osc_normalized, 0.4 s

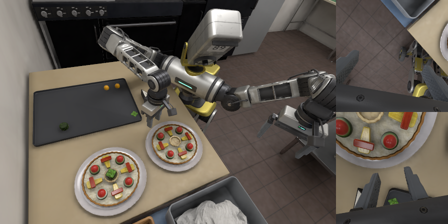R 362 -3 86, 0 0 -100, 100 -5 0, 42. L 292 413 235, 0 0 -100, 0 -100 0, 110. Base. Camera 772 232 675, -61 -27 -74, -54 83 14

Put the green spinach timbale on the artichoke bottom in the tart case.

[0.341, -0.484, -0.011, 0.000, 0.000, 0.000, 0.23, 0.000, 0.000, 0.000, 0.000, 0.000, 0.000, -1.00, 0.000, 0.000, 0.000]
